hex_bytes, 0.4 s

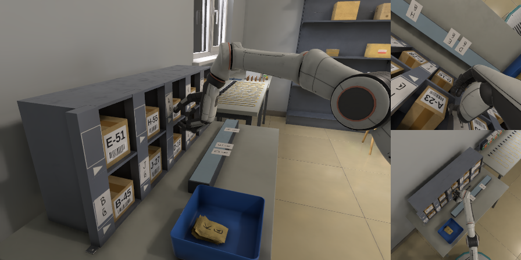R -54 275 859, -86 40 31, 37 92 -14, 31, tips 20 40 176, 34 93 178, 9 93 178, -14 57 94, -31 55 85. Base. Camera 485, 0 36 93, 100 -1 0

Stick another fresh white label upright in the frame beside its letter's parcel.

7F17EC82B800800800BF27F37F9806800800800800800800800800800800800800800800800
